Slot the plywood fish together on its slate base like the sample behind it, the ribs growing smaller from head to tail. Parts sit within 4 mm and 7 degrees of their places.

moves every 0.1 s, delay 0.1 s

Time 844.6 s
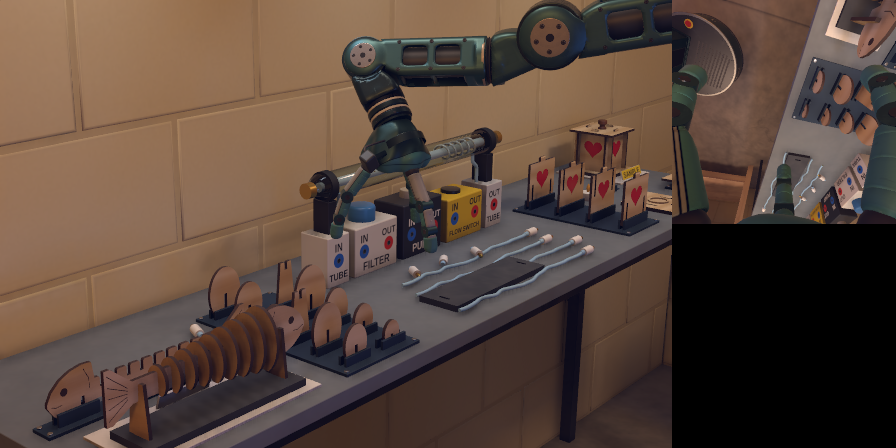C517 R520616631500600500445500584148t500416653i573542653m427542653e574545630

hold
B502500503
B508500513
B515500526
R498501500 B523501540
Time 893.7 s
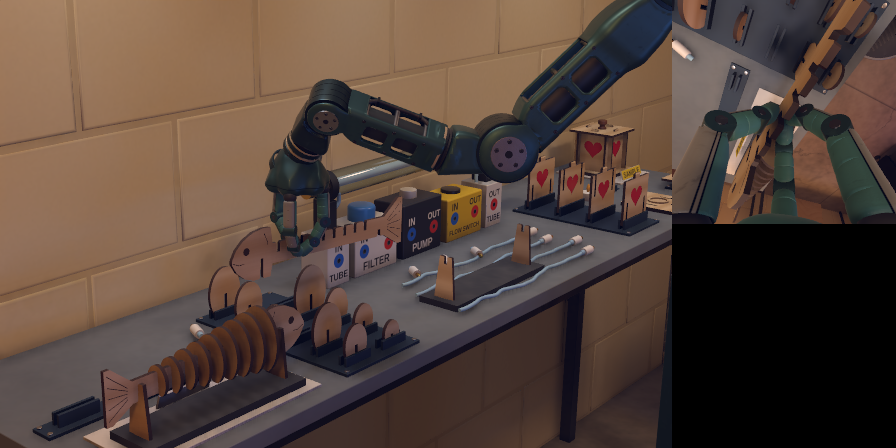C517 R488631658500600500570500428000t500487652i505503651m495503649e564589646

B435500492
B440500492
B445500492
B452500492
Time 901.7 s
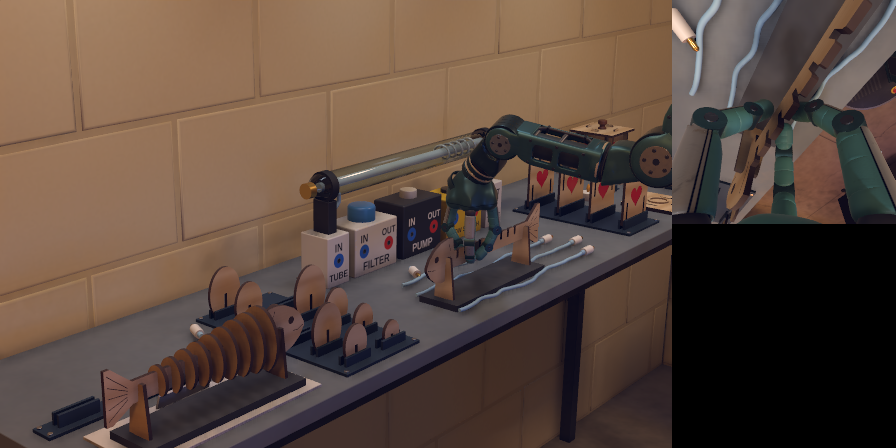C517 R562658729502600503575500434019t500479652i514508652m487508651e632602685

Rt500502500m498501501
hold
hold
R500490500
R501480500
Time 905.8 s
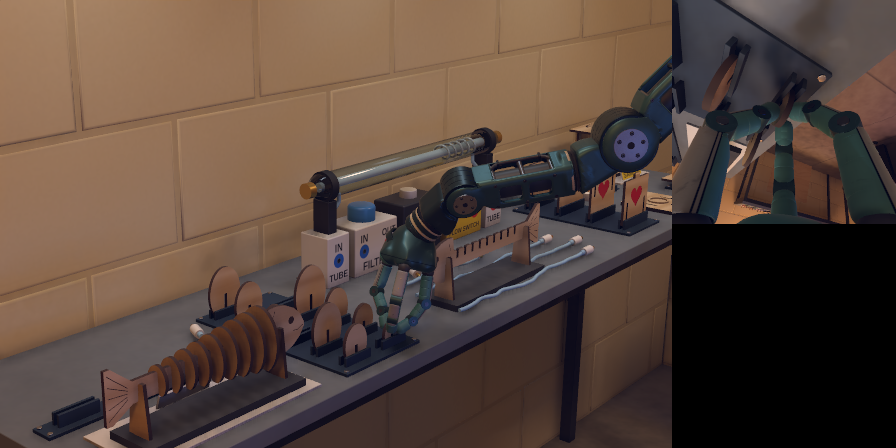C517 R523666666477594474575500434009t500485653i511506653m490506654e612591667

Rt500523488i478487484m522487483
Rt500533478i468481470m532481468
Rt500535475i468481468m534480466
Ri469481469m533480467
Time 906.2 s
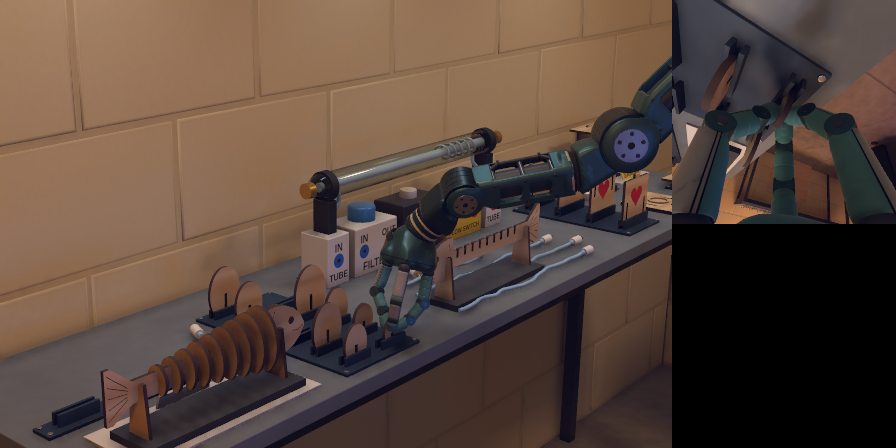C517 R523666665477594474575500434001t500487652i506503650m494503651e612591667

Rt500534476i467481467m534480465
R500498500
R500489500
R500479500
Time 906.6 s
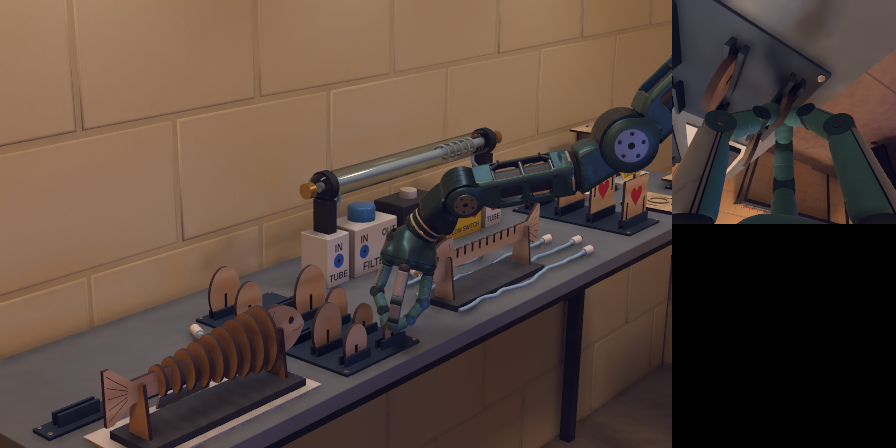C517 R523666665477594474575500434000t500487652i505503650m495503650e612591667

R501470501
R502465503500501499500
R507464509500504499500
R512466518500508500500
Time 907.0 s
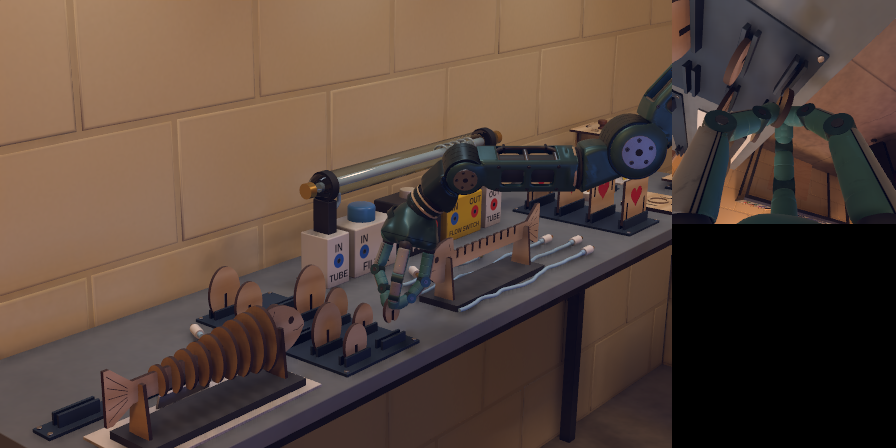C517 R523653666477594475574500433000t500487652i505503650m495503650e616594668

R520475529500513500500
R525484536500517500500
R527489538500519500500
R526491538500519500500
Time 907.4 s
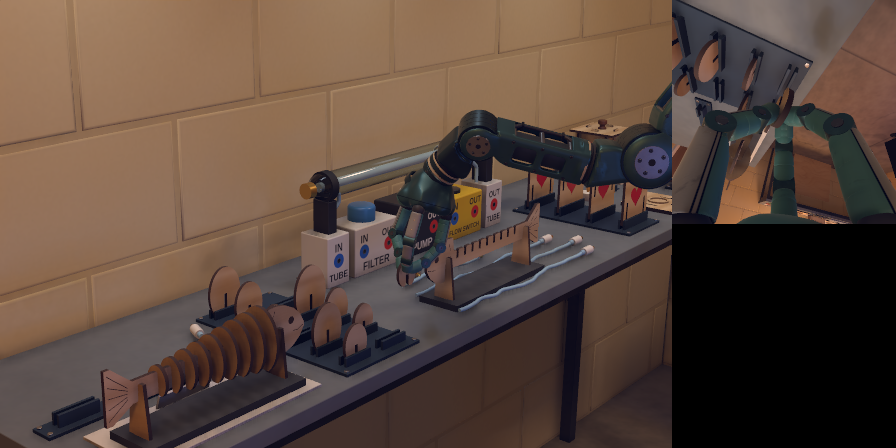C517 R532643679472594480559500419000t500487652i505503650m495503650e625600671

R525491538500520500500
R526492537500520499500
R526491537500520499500
R526491538500520500500
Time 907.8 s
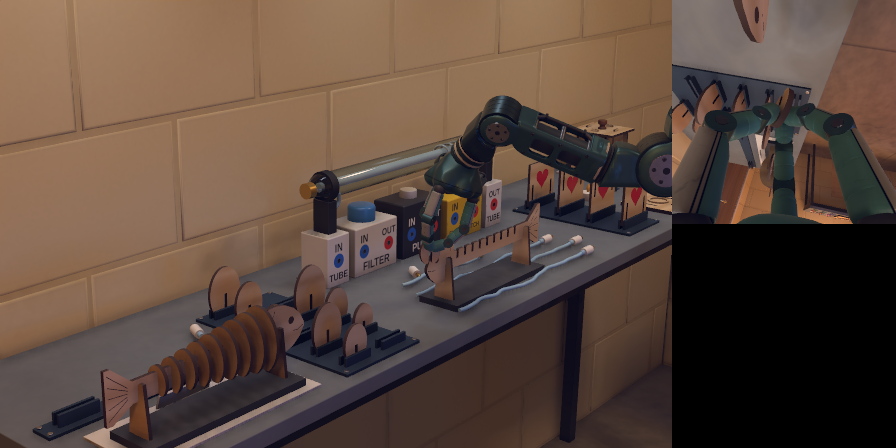C517 R543640695467594488534500406000t500487652i505503650m495503650e631603673

R526491538500520500500
R525491538500519500500
R525491537501519500500
R525492537501520499500
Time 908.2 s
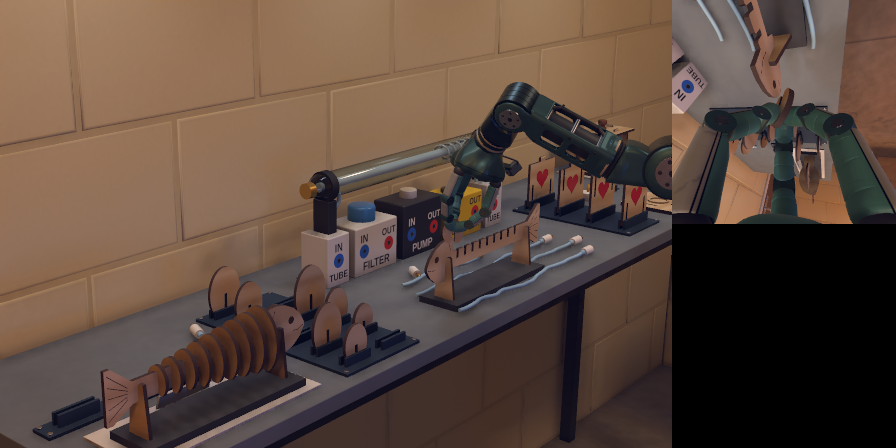C517 R552636709465593496509500400000t500487652i505503650m495503650e634604676

R525492537500520499500
R525490537500520500500
R526491537500520500500
R525491538500520500500
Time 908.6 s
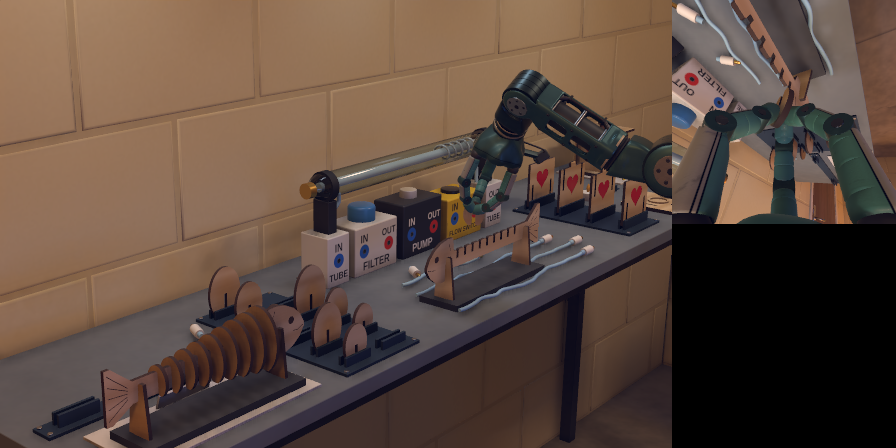C517 R563632724465594507481500402000t500487652i505503650m495503650e636604680

R525491538500519500500
R525491537501519500500
R526491538501520500500
R526493539501519499500
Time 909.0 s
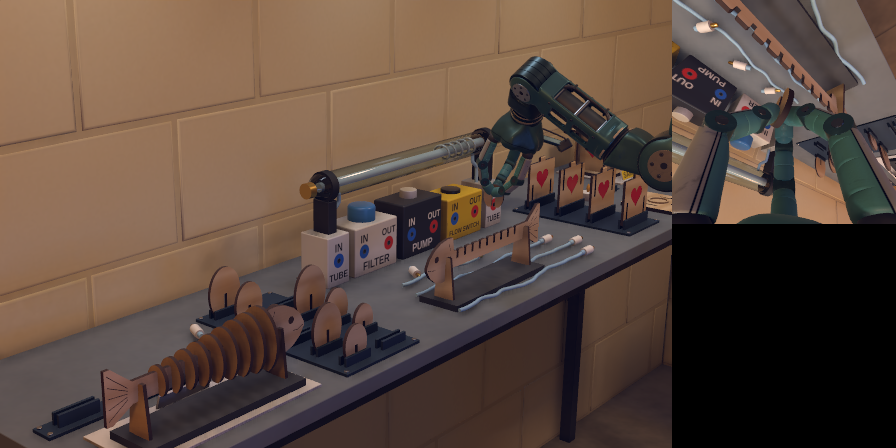C517 R575628742468593518451500413000t500487652i505503650m495503650e635602687

R524503535500515499500
R519515529500511500500
R512524517500506500500
R505528507
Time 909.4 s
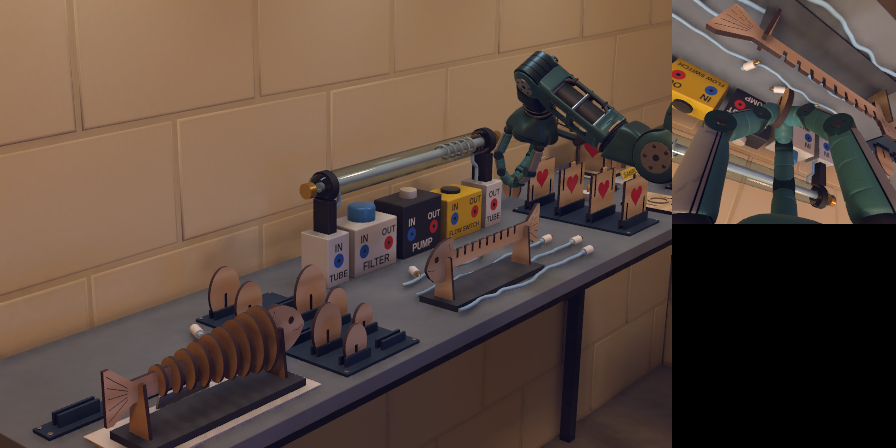C517 R584630755473593523435500424000t500487652i505503650m495503650e636601691

R501527501
R500522499
R500513499
hold
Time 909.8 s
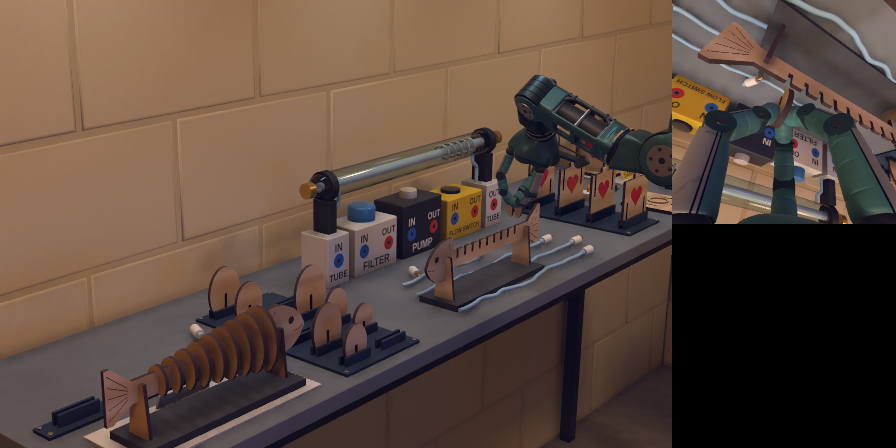C517 R585641757473593523434500425000t500487652i505503650m495503650e639603689

hold
hold
R500500500
R500502500
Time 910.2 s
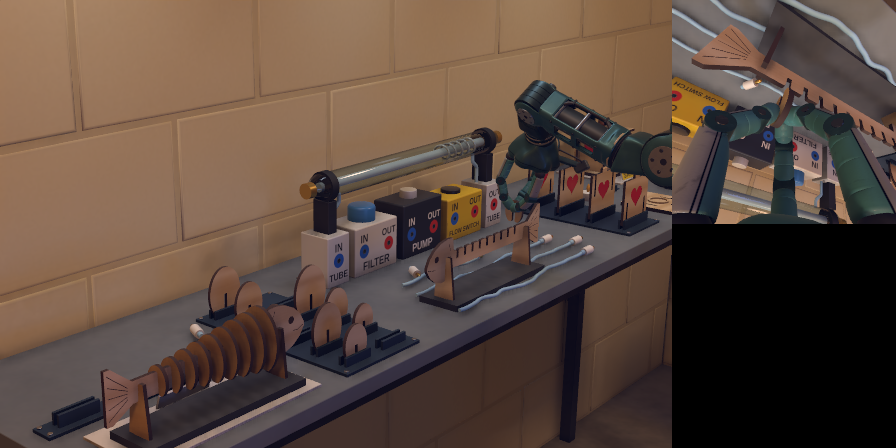C517 R585642757473593524434500425000t500487652i505503650m495503650e639603689

R500503500
R500503500
R500503500501500501500
R500504500
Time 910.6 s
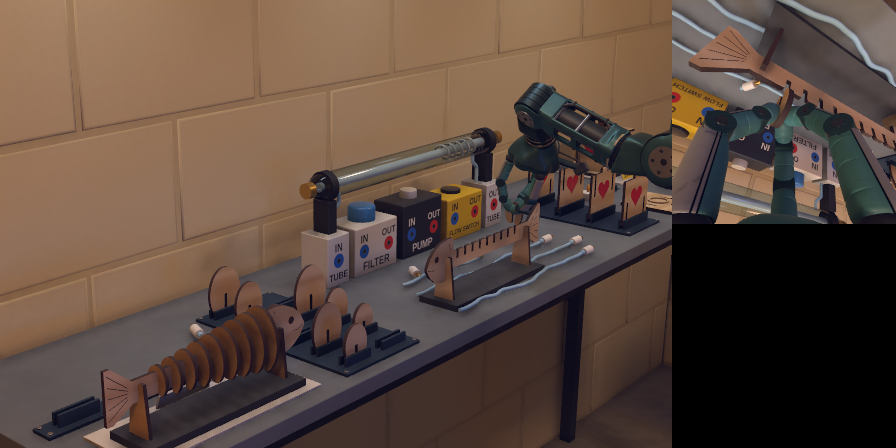C517 R585643757473593524434500425000t500487652i505503650m495503650e639603689

R500505500500500500500
R500505500
R500505500
R500506500
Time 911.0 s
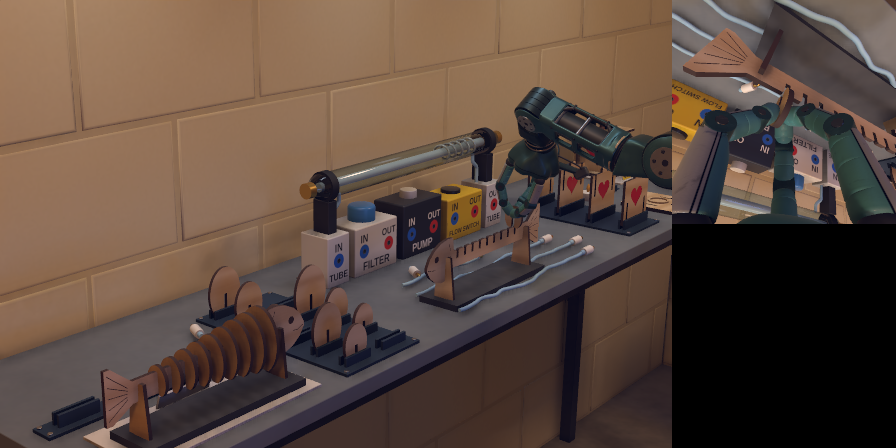C517 R585645757473593524434500425000t500487652i505503650m495503650e639603689

R500506500
R500506500
R500507500
R500507500
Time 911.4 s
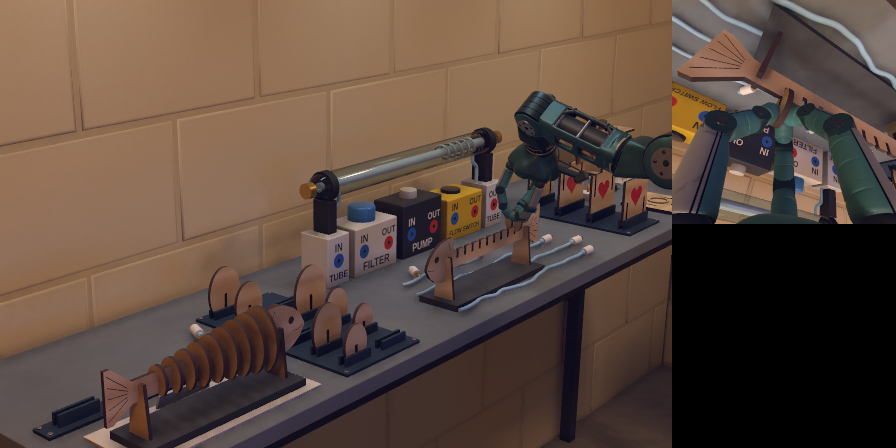C517 R585647757473593524434500425000t500487652i505503650m495503650e640603689

R500508500
R500508500
R501506500
R501504500
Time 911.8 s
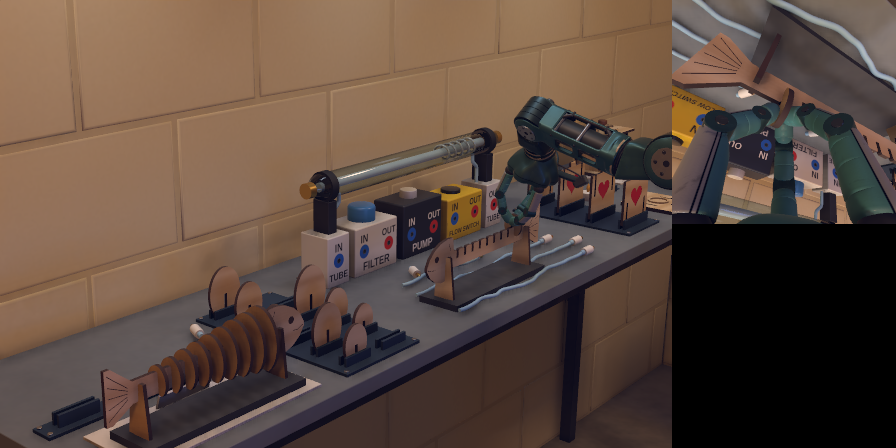C517 R585649757473593524434500425000t500487652i505503650m495503650e640604689

hold
hold
R500501500500500500500
R500499500
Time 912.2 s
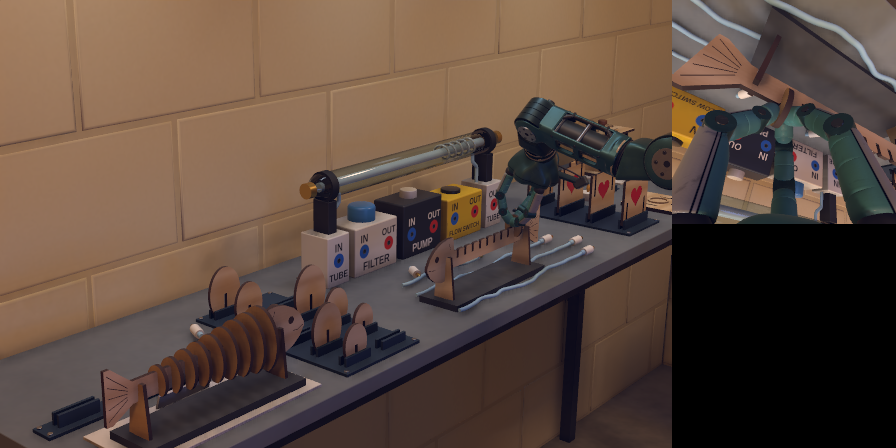C517 R585649757473593524434500425000t500487652i505503650m495503650e640604689

hold
hold
R501501500
R501503500
R501504500
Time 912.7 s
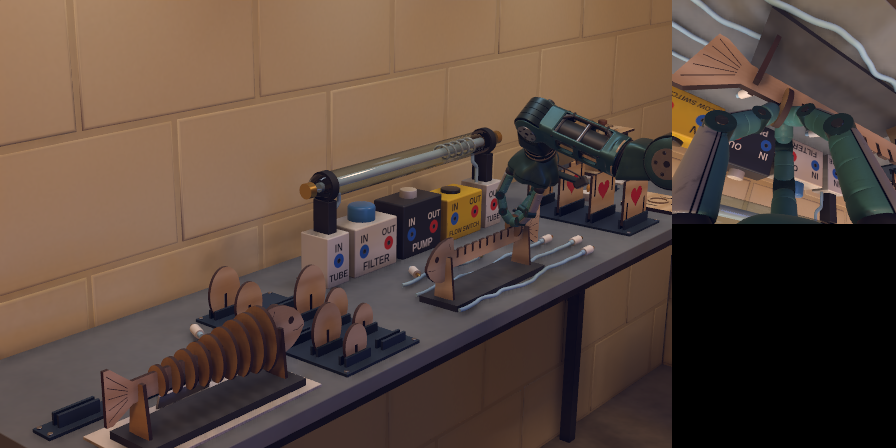C517 R585649757473593524434500425000t500487652i505503650m495503650e640604688

R500504500500500500500
R500503500
hold
Rt500527484i474485477m527484476
R500502500t500510495i490494493m510494493
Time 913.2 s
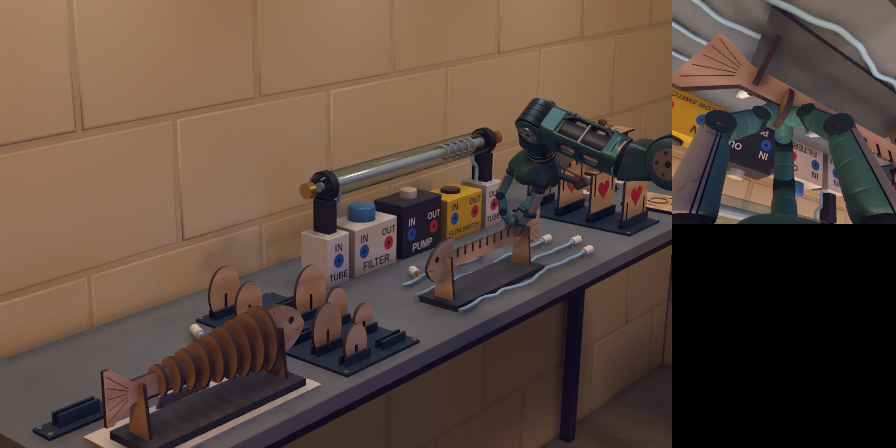C517 R585649757472593525434500425000t500487652i505503650m495503650e640604688

R500501500t500499500i501500500m499500500
Rt500499500
Rt500499500i501501500m499501500
R501500500t500498500i501501500m499501500
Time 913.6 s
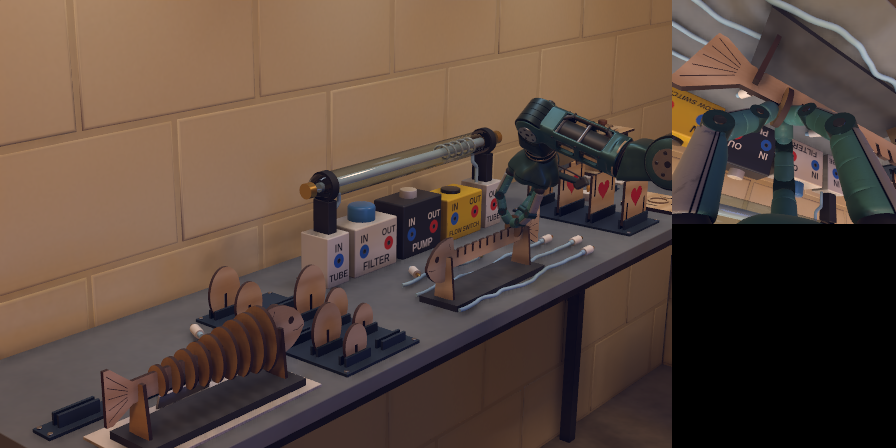C517 R585649757472593525434500425005t500485653i507504651m493504651e640604688

R501497500t500497499i502501499m498501499
R500491500t500497499i502501499m498501499
R500485500
R500485500t500501500i503502501m496502501
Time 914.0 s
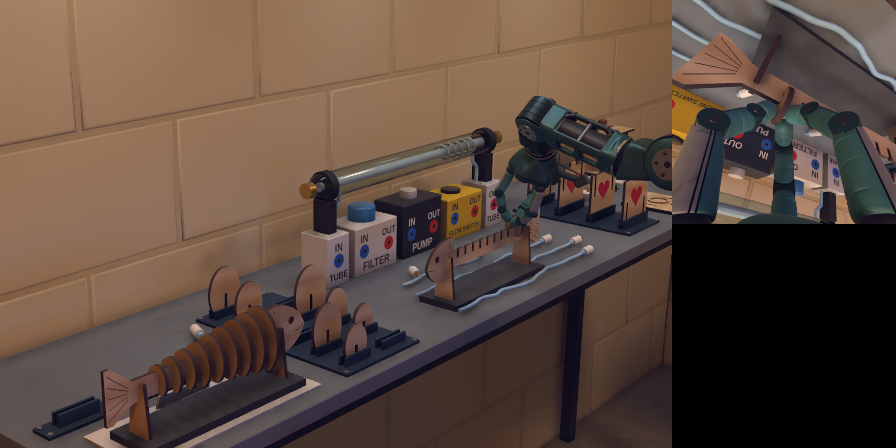C517 R585648757472593524434500425009t500482652i509505650m491505650e640604688

R499489499i504502502m496503502
R496494495i504502502
R494499492m497502501
R495506493i502501501
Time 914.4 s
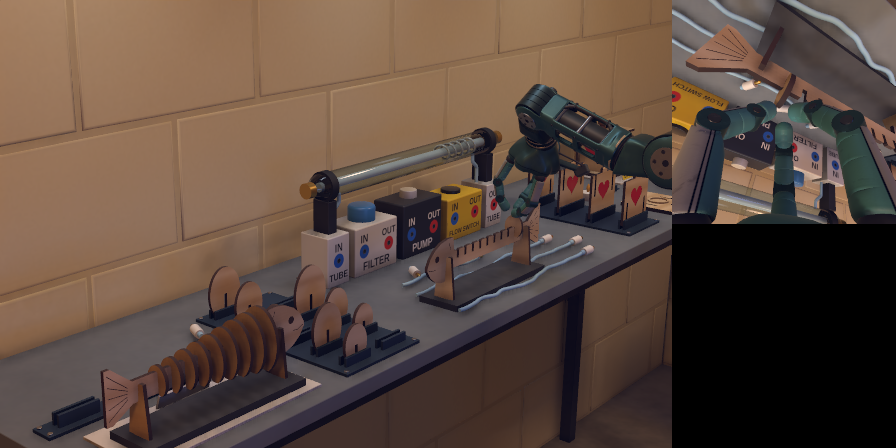C517 R585643756472593524434500425014t500483652i512507651m488507652e639603689

R498512496
R501513499
R502514499t500499501
R501513499
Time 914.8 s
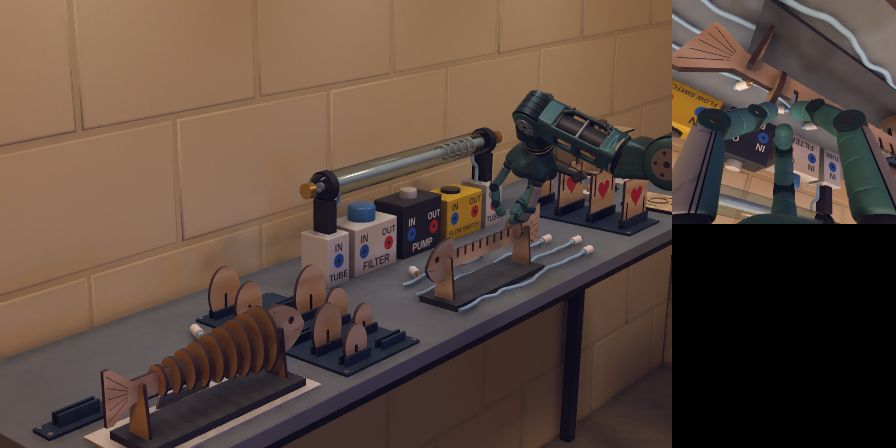C517 R583646755472593525434500425016t500484651i514508652m486508652e639604688

R500511499t500497502
hold
hold
R501507499t500496503
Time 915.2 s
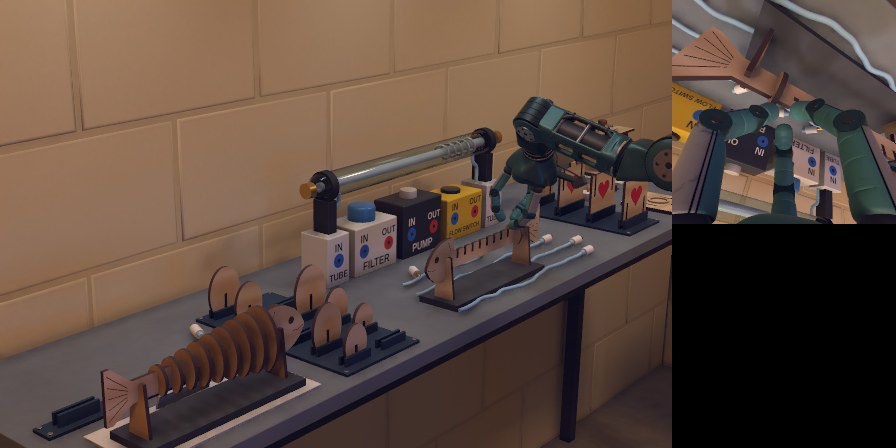C517 R584648755472593526434501425015t500485651i514508652m486508652e640604687

R501505499t500493503i503502500m498501500
R500497498t500492503
R498488494499499500500t500491503m498501500
R491485482499493500500
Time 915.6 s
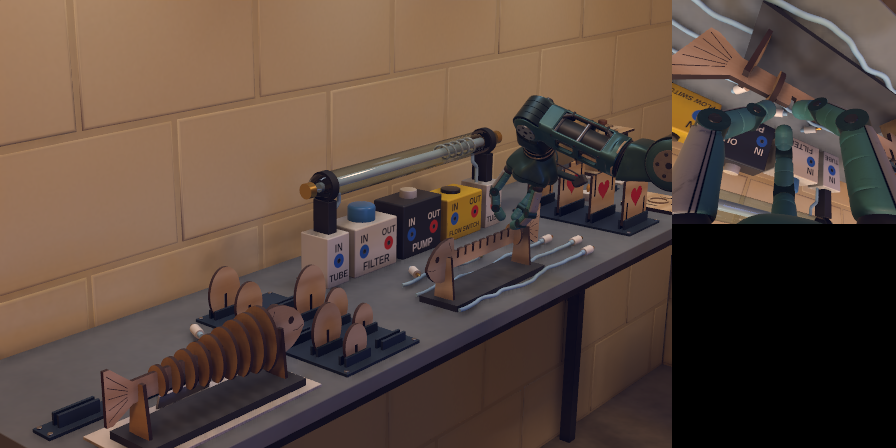C517 R584647754472593525434501425022t500480653i516509652m484509652e640604687

R485488469499487500500t500501499
R484493466500484500500t500503498
R486495470500482500500
R487496473500481500500t500502499
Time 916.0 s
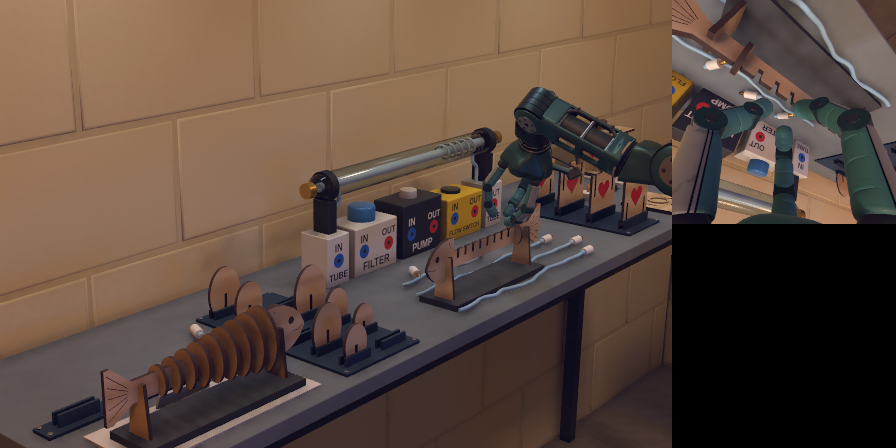C517 R578642742469593519449500414023t500479653i517510652m484509652e641605683

R487496475500481500500
R487497475499481500500
R487497474499482500500
R487496474500482500500
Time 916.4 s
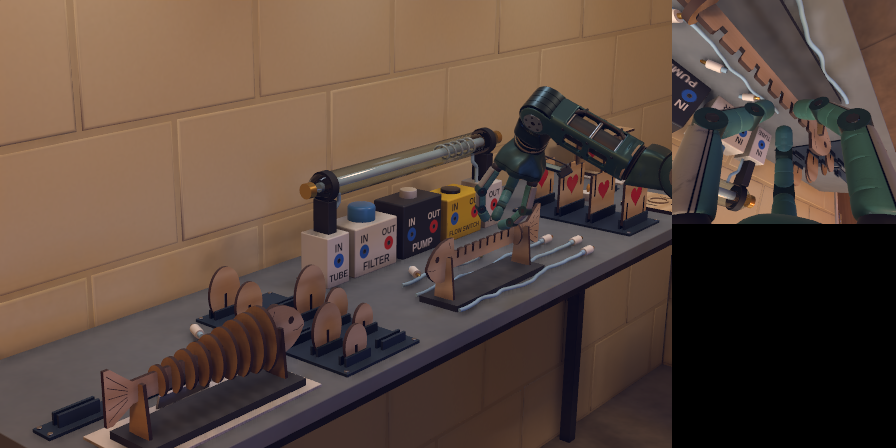C517 R572641732465593509474500403022t500480652i517510652m484509652e643607679

R487496474500481500500
R487497474500481500500
R487497474500481499500
R487496475500482499500
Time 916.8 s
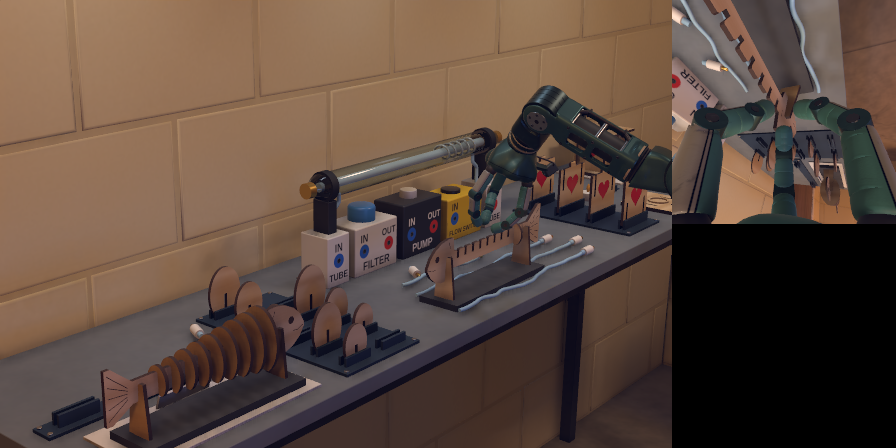C517 R566639719465594499504501400022t500480652i517510652m484509652e644607676

R486496475500482500500
R486496475499481500500
R487496474499481500500
R487496474500482500500
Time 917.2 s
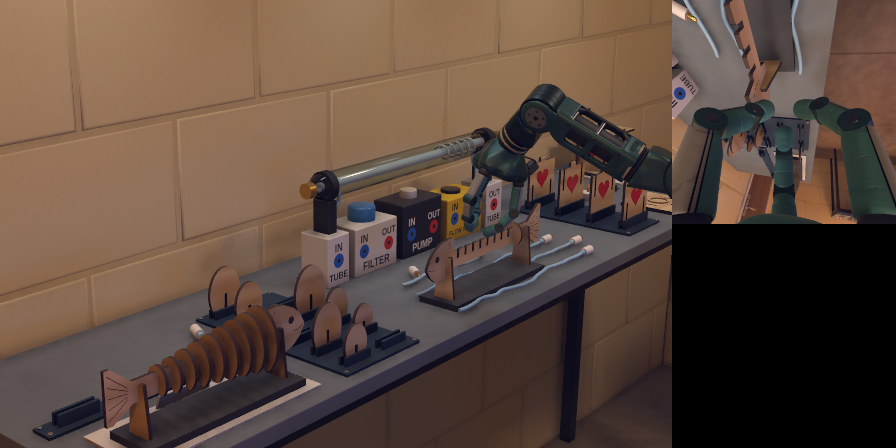C517 R561638710467594491527500404022t500480652i517510652m484509652e643607676

R487497474500482500500
R487497475500481500500
R487497475500481500500
R487496474500482500500
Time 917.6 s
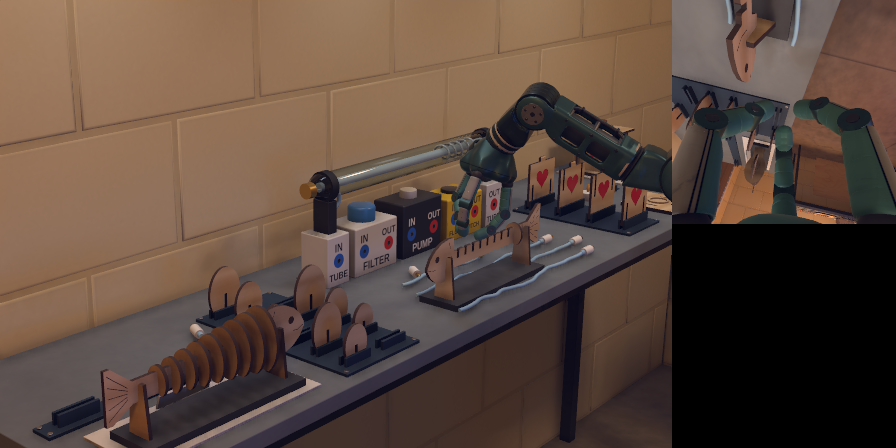C517 R556636699470594483552501415022t500480652i517510652m484509652e641607675

R486496474499482500500
R486496474499481500500
R486497474500481500500
R485496470500482500500
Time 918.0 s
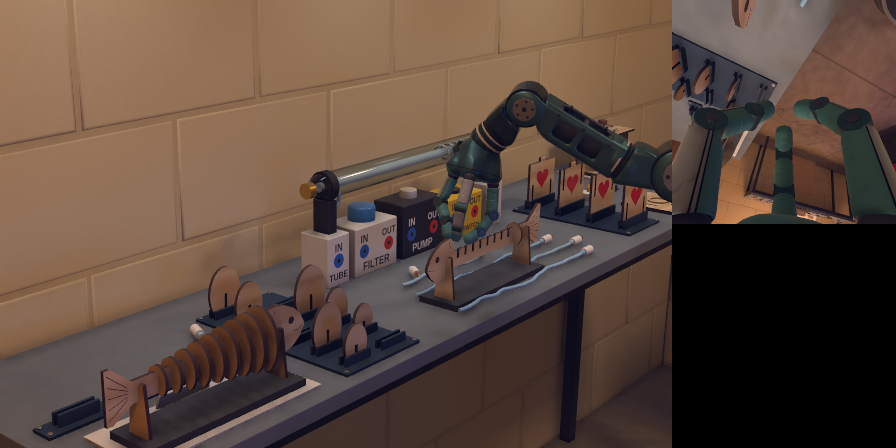C517 R550635688477594475573500431022t500480652i517510652m484509652e636605674

R484497467500484500500
R486502473500489500500
R491508482500495500500
R496507492
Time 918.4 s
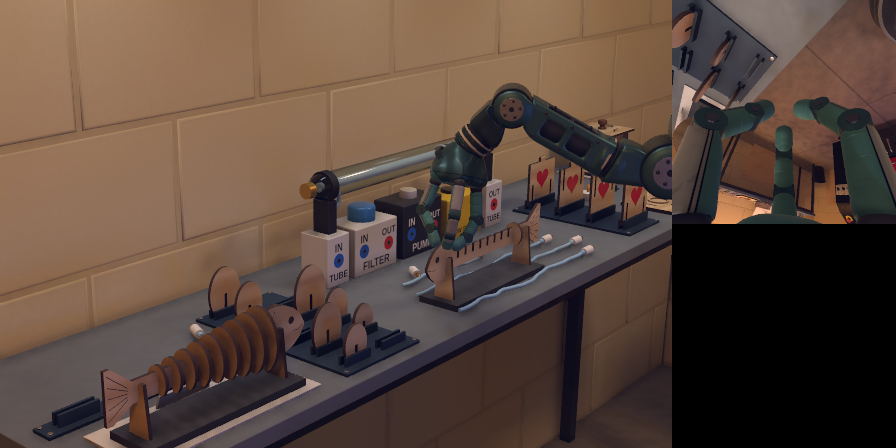C517 R544635676482594472585500447022t500480652i517510652m484509652e631603673

hold
hold
hold
R500500500 B501500500
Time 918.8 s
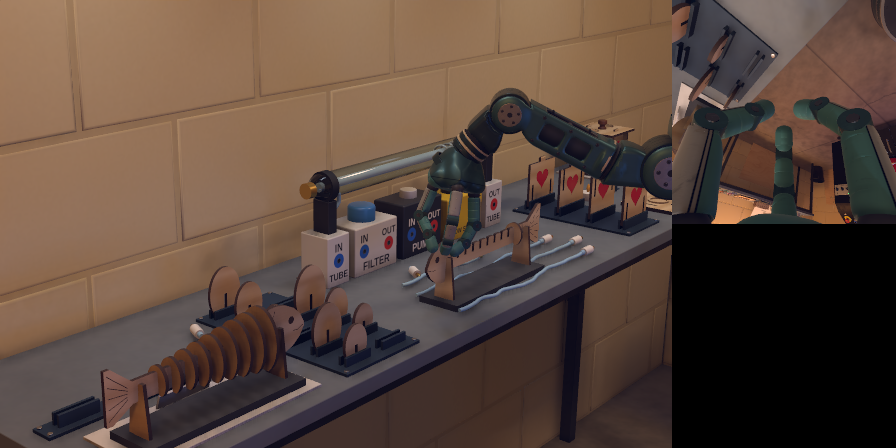C517 R544636675482594471585500447022t500480652i517510652m484509652e631603672

B507500498
B517500495
B529500490
B541499486
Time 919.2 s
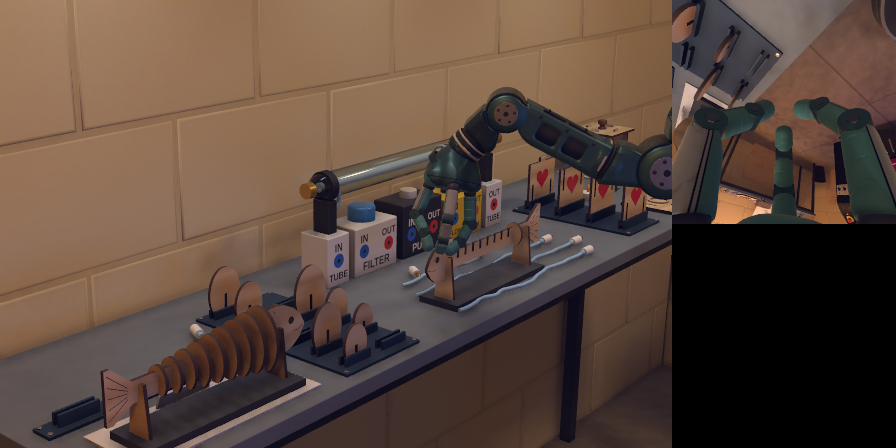C517 R540636674481594471584500446022t500480652i517510652m484509652e628603671

B551499482
B559499481
B564499480
B567499478
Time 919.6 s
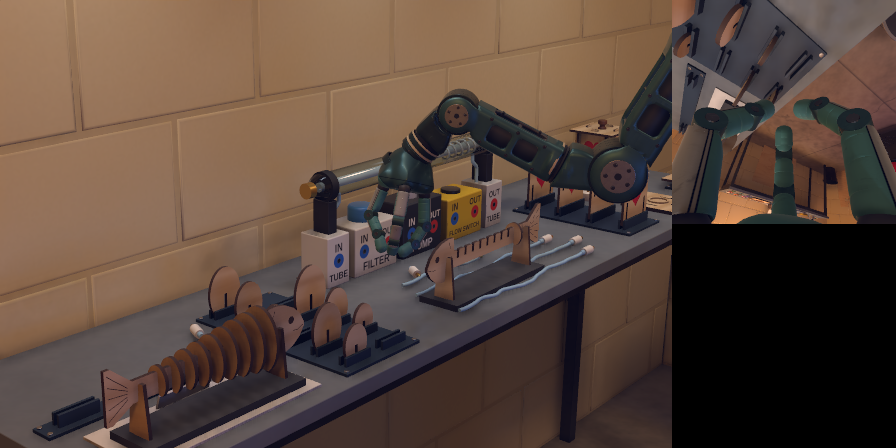C517 R519636674480594472582500442022t500480652i517510652m484509652e609603667

B568499478
B566499478
B562499479
B556499481
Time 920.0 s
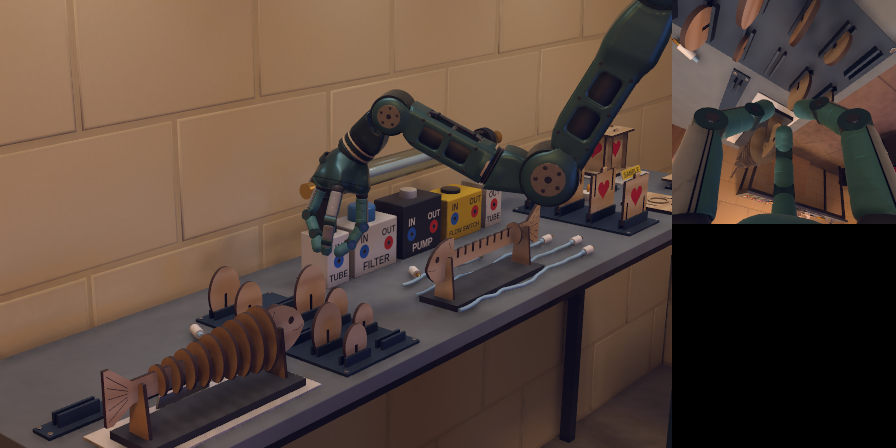C517 R490637676479594474577500437022t500480652i517510652m484509652e576603662

B547499485
B537499489
B525500493
B512500497
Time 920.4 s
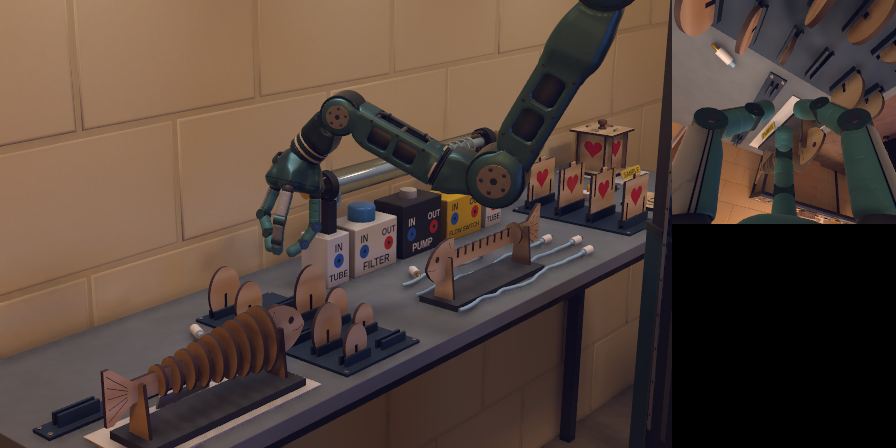C517 R475637677478594475575500434022t500480652i517510652m484509652e563603661

hold
hold
hold
hold
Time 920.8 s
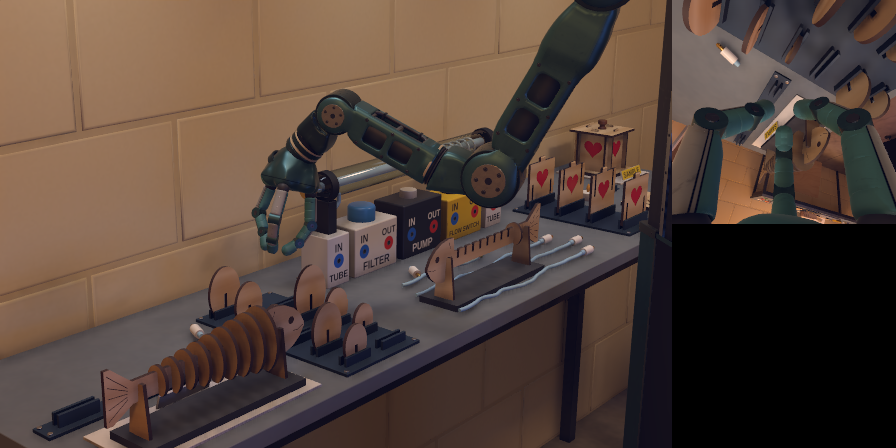C517 R475636678477594475575500434022t500480652i517510652m484509652e560603660

hold
hold
hold
hold
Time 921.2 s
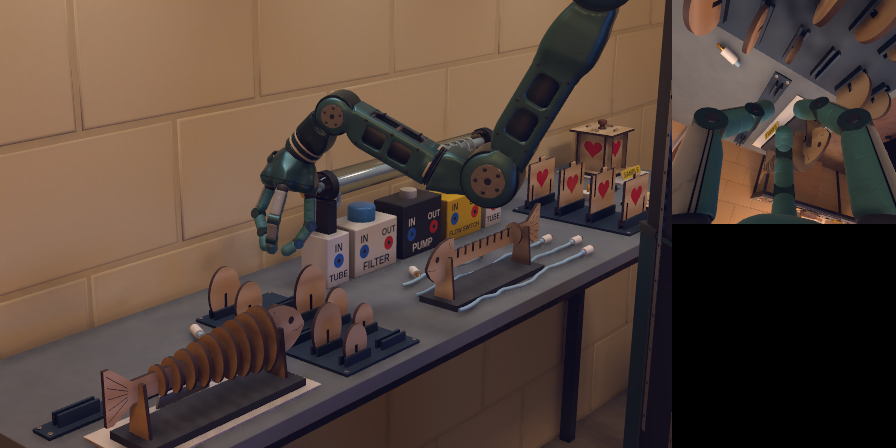C517 R474637677478594475575500434022t500480652i517510652m484509652e560603660

R501508501
R500519501
R500531501
R499537502
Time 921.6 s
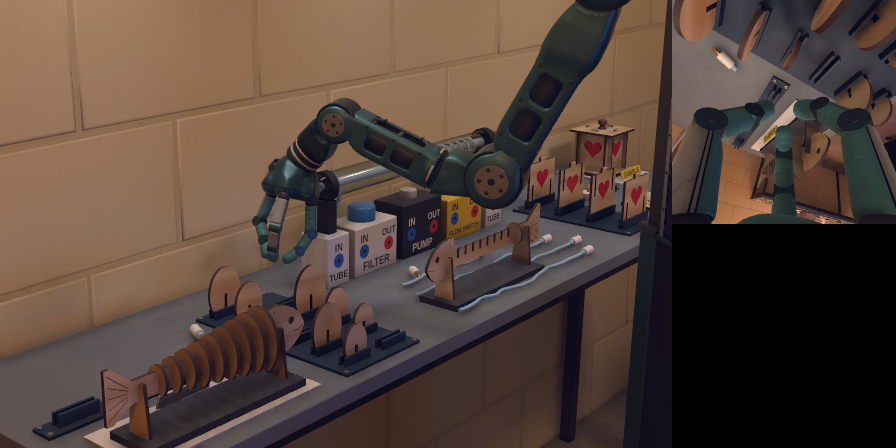C517 R475641678478594475575500434022t500480652i517510652m484509652e561603660

R500539503
R501538502
R501531501
R500523501t500502500i498499500m502499500
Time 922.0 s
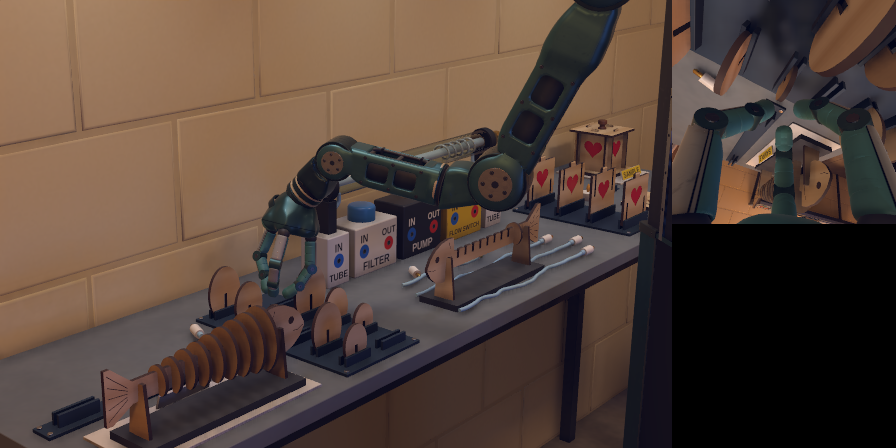C517 R475659679478594474575500434022t500480652i517510652m484509652e563604660

R499517501t500505500i496498500m504498500
R500514500
Rt500505500i496498500m504498500
Rt500505500i496498500m504498500
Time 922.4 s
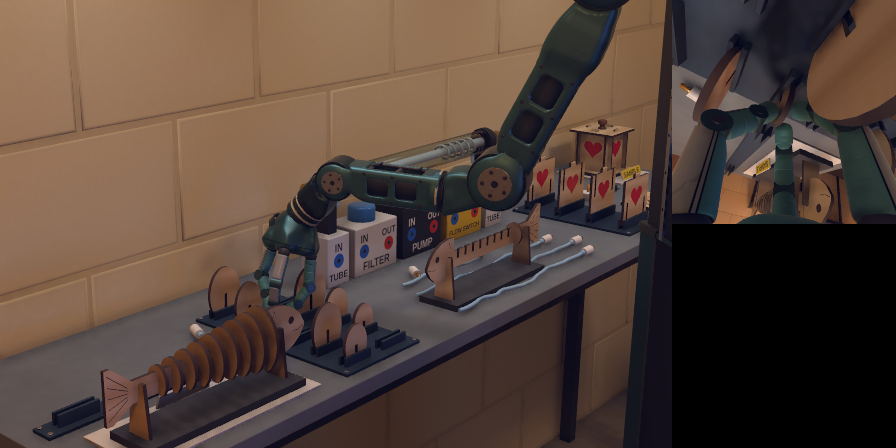C517 R474664679478594475575500434014t500485652i513508652m487507652e563604660

R500500500t500505500i496498500m504498500
Rt500499500i496498500m505497500
Ri500500499m505497500
Rt500499499m506497499
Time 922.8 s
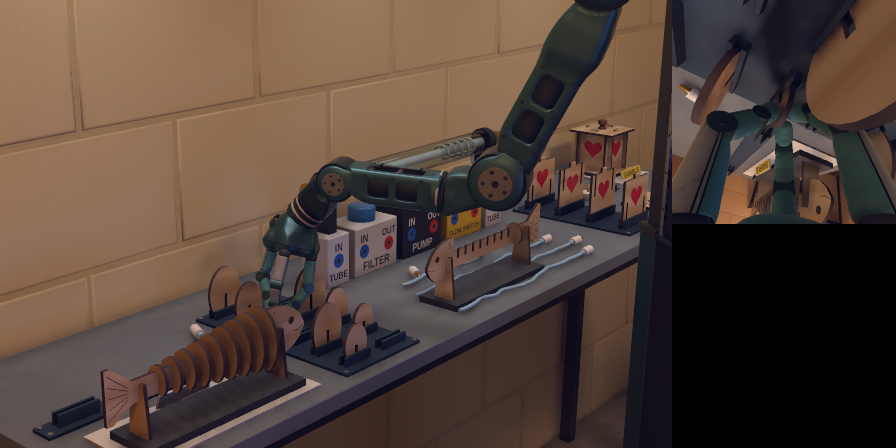C517 R474664679477594475575500434009t500485653i511506653m490506653e563604660

Rt500503498i498499499m502499498
Rt500516492i483490490m516491488
Rt500528484i469482477m529483475
Rt500534476i465479466m536479464
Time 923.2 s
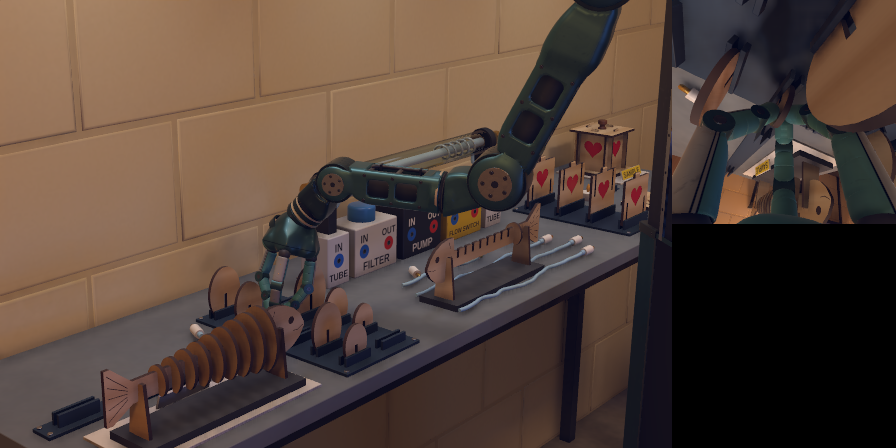C517 R474665679477594475575500434003t500486652i507504650m494504651e563604660

R500498499t500534476i468481468m534480466
R500490499i467481467m533480467
R500479500t500533477m534480465
R500471500
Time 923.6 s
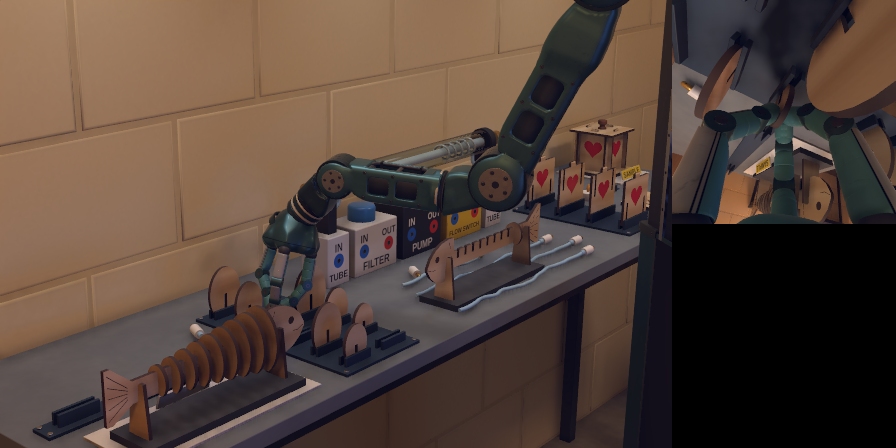C517 R474662679477594475575500434000t500487652i505503650m495503650e563604660

R501466500500501500500
R503464502500502500500
R508465506500503500500
R520471514500506500500
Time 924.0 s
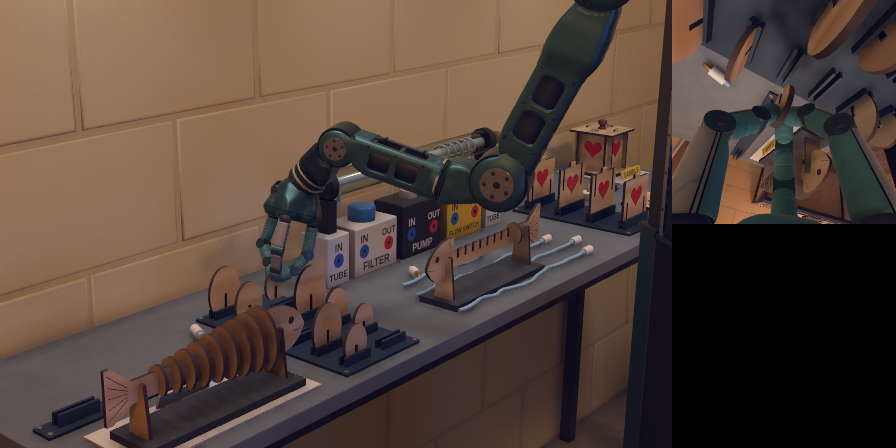C517 R475648679477594475573501432000t500487652i505503650m495503650e563604660

R532479522500510500500
R540488527499515499500
R542494528499518499500
R543497529500519500500
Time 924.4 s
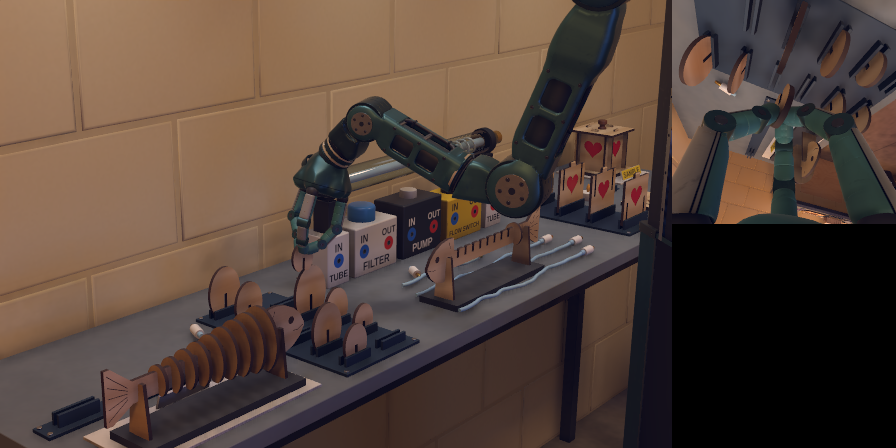C517 R489640689473594479561500421000t500487652i505503650m495503650e570607660

R542498529500519500500
R542498528500519500500
R542497528500519499500
R542497528501519499500
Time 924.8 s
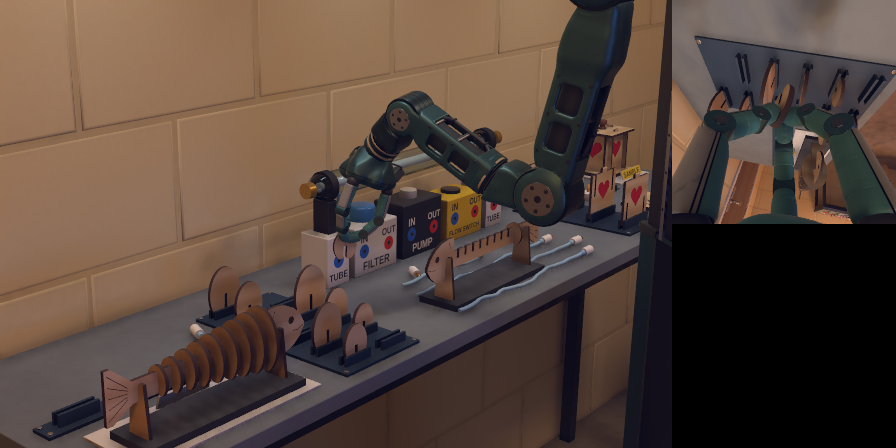C517 R506639700467594487537500407000t500487652i505503650m495503650e581610658

R541497529500519499500
R542497529500519500500
R542497528500519500500
R541497528501520500500
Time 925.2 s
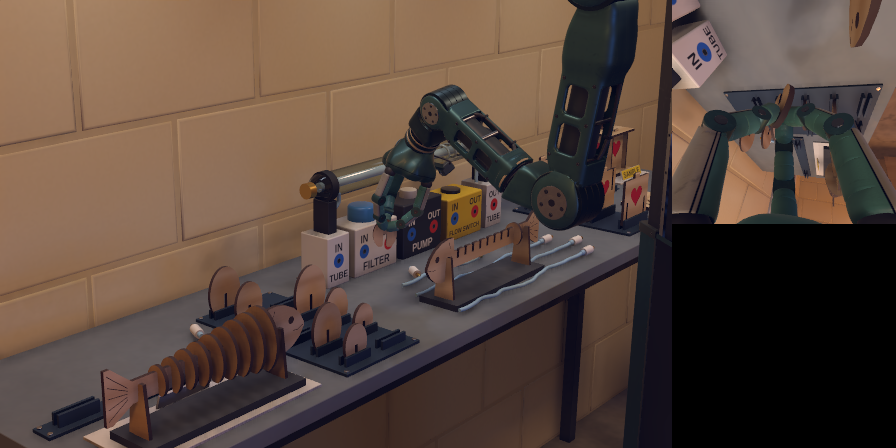C517 R524637713465594496510500401000t500487652i505503650m495503650e588611655

R541497528501520499500
R541497528500519499500
R542497528500519499500
R542497529500519500500
